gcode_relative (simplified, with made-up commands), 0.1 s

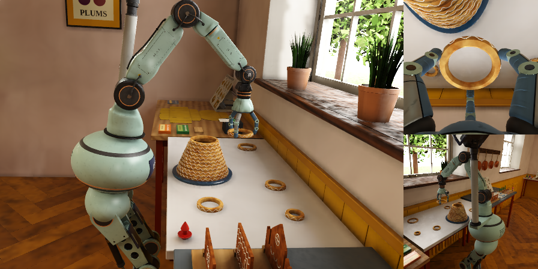R 457 57 975, 0 0 -100, 50 87 0, 108, tips 0 -63 148, 53 30 147, -54 30 147. Base. Camera 134 -1335 1359, 10 96 -28, 99 -9 5

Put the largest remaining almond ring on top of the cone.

G91 G1 X-19.2 Y-8.3 Z6.0 A0.0 B0.0 C0.0 S93.1
